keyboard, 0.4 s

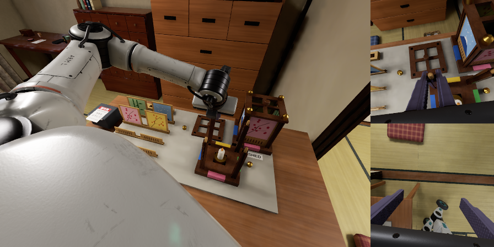R 632 122 -268, 0 100 0, -38 0 -92, 128. L 115 409 456, 18 84 52, 95 0 -32, 17. Base. Head 46 45. Camera 623, 0 70 71, 100 0 0

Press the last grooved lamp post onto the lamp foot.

L> f4 x17
